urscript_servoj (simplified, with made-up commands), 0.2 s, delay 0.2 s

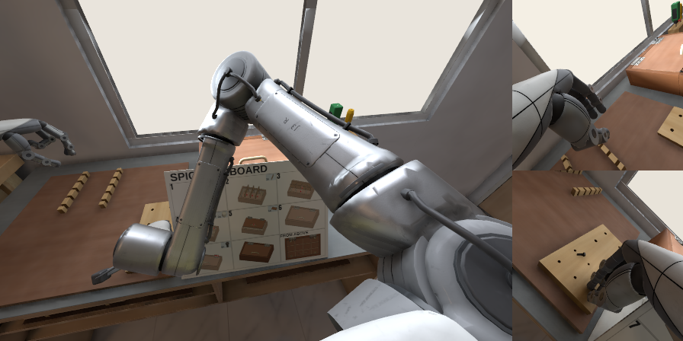R joints 101 22 -116 128 45 -79 146, 489 47 48, 0 0 -100, 99 -10 0, 0, tips 17 42 134, 26 58 136, 6 56 135, -11 44 68. L joints 59 44 -23 85 84 -74 -7, 763 195 261, 0 -29 -96, -66 71 -22, 24, tips 15 -30 134, 26 -70 135, 6 -70 136, -11 -44 71. Torso joints 684. Base. Head -30 41. Camera 130 -40 590, 65 -38 -66, -50 -87 0
right: servoj([1.7570, 0.3919, -2.0239, 2.2373, 0.7847, -1.3761, 2.5554])
right: rq_move(255)
right: set_thumb([0.017, 0.042, 0.134])
right: set_index([0.026, 0.058, 0.136])
right: set_middle([0.006, 0.056, 0.135])
right: set_ring([-0.011, 0.044, 0.068])
left: servoj([1.0348, 0.7734, -0.4039, 1.4765, 1.4724, -1.2996, -0.1158])
left: rq_move(195)
left: set_thumb([0.015, -0.030, 0.134])
left: set_index([0.026, -0.070, 0.135])
left: set_middle([0.006, -0.070, 0.136])
left: set_ring([-0.011, -0.044, 0.071])
set_torso([0.684])
set_base([0.000, 0.000, 0.0000])
set_head([-0.5247, 0.7171])

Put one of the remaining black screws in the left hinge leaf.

right: servoj([1.7613, 0.3936, -2.0192, 2.2406, 0.7912, -1.3776, 2.5535])
right: rq_move(254)
right: set_thumb([0.017, 0.045, 0.133])
right: set_index([0.025, 0.056, 0.135])
right: set_middle([0.006, 0.055, 0.134])
left: rq_move(196)
set_base([0.000, 0.000, 0.0002])
